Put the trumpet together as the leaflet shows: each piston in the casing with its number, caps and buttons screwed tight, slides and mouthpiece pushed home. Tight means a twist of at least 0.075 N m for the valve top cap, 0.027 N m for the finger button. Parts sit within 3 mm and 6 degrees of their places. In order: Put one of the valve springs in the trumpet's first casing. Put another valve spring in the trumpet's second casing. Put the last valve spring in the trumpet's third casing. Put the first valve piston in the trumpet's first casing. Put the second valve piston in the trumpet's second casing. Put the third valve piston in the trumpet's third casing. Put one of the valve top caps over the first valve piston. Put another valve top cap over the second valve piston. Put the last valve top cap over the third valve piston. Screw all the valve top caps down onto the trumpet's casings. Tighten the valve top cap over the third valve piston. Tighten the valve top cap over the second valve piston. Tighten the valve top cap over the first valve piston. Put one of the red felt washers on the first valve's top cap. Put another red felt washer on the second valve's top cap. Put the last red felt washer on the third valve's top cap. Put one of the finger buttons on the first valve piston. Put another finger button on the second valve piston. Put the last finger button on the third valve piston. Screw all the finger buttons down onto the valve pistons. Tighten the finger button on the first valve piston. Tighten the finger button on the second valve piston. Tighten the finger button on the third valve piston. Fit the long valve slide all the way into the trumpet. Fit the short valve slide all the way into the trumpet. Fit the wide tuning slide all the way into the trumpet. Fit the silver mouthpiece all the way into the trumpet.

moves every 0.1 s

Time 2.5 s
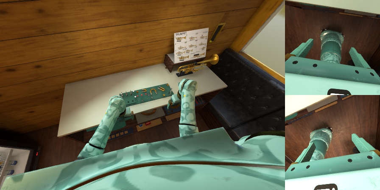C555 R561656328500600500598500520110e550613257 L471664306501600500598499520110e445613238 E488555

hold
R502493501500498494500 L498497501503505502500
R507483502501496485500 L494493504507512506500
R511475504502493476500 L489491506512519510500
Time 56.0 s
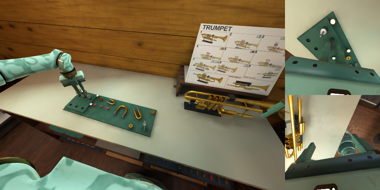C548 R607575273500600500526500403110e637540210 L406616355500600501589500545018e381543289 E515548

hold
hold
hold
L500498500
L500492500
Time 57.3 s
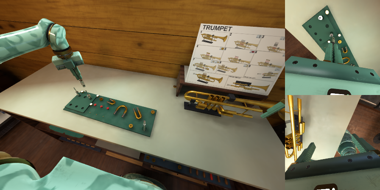C548 R607575273500600500526500403110e637540210 L419586353500600501589500546003e381535289 E515548

L561484490
L563487490
L562488490
L563488489500499500500
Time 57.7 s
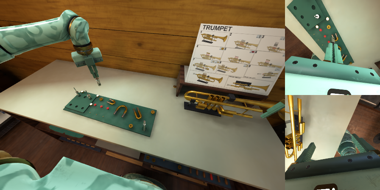C548 R607575273500600500526500403110e637540210 L446581348500600501588500547003e390530298 E515548

L563488489
L563488490
L562488490
L562487489500499499500
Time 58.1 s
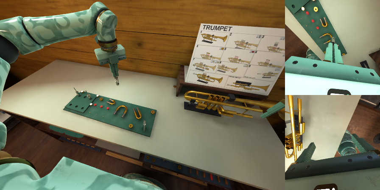C548 R607575273500600500526500403110e637540210 L473575344499600500588501547003e406527308 E515548

L562487490
L562488490
L562488490
L561487490
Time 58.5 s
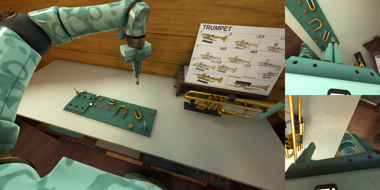C548 R607575273500600500526500403110e637540210 L500570339499600500588501548003e428523315 E515548

L562487490500499499500
L563487490
L562488490501499500500
L562488490
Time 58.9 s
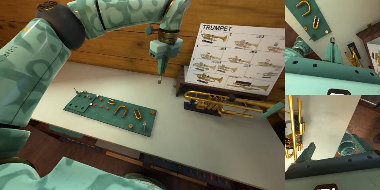C548 R607575273500600500526500403110e637540210 L526565334499600500587501549003e454519315 E515548

L559489491
L544495493
L528502496e528506491
L512503499
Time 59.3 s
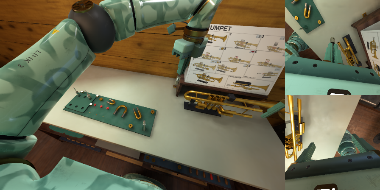C548 R607575273500600500526500403110e637540210 L543564331499600500587501549003e474518308 E515548

L503501501
hold
hold
hold
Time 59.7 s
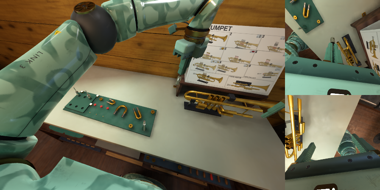C548 R607575273500600500526500403110e637540210 L543564331499600500587501549003e475519308 E515548

B500495500
B500486500
L502500499 B500476500
B499468500
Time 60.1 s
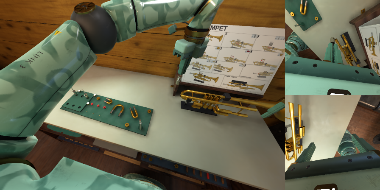C548 R607574273500600500526500403110e636540211 L544564331499600500587500549003e474519309 E515548

B499462501
B499456501
B499454500
B499453500
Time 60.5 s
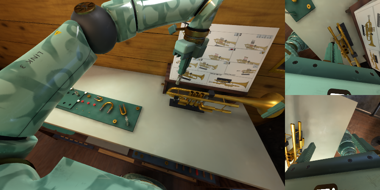C548 R607574273500600500526500403110e638540210 L544564331499600500587500549003e475519308 E515548

B499456500
B499461501
B500468501
L498499500500499499500 B500477500
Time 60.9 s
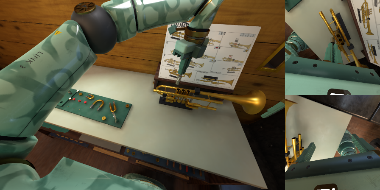C548 R606575273500600500526500403110e636540211 L543564331499600500587501550003e474519309 E515548

B500487500
hold
hold
hold
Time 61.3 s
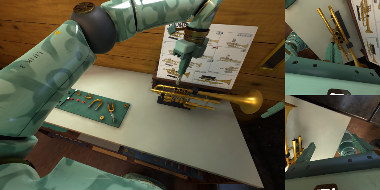C548 R607574273500600500526500403110e638540210 L544564331500600500586500550003e475519308 E515548

hold
hold
hold
hold
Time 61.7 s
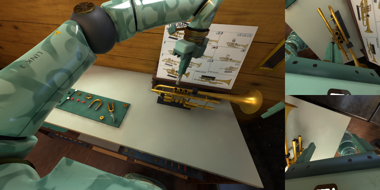C548 R607575273500600500526500403110e637540210 L544564331500600500587500550003e475519308 E515548

L503510505500501500500
L506522510500502500500
L506527511
L504524509500501500500
